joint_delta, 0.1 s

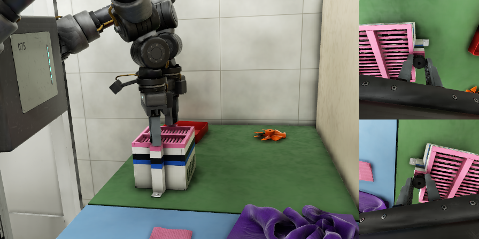R joints 131 -7 -128 116 -35 20 -165, 406 -14 143, 0 0 -100, -25 97 0, 26. L joints 117 23 -113 123 -66 14 164, 437 158 143, 0 0 -100, 42 91 0, 26. Torso joints 654. Base. Camera 500 -850 419, -4 96 -27, 100 3 -5

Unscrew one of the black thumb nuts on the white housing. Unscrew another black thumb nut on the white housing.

R500502501501499500510475 L500500500500500500489474 B500500500
